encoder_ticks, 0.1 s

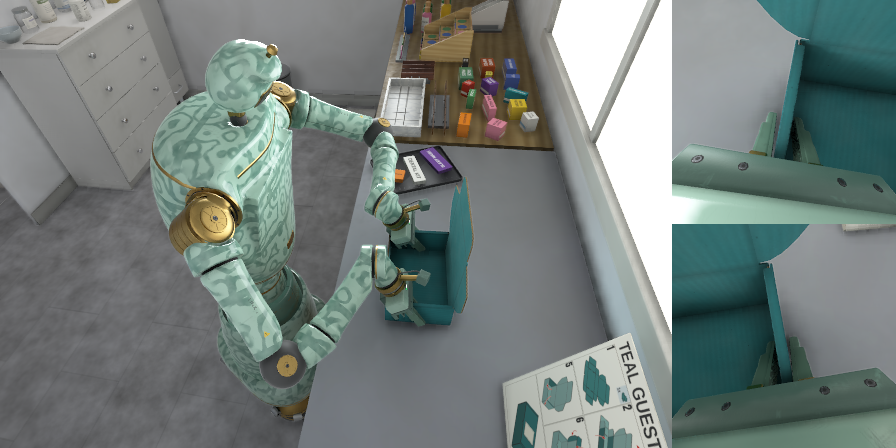R joints 53 36 -61 115 59 -110 89, 533 -174 26, 55 -7 -84, 9 -99 14, 17. L joints 76 20 -89 105 73 -119 125, 518 71 24, 52 17 -84, 6 -98 -16, 22. Torso joints 265. Base. Camera 509 -737 927, -20 67 -72, 98 21 -7
2654,2463,1358,3352,2721,800,3064,17,2908,2273,1036,3244,2884,693,3471,22,265,0,0,2048

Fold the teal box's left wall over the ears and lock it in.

2651,2462,1352,3352,2701,803,3064,15,2897,2269,1024,3230,2855,703,3468,33,264,0,0,2048
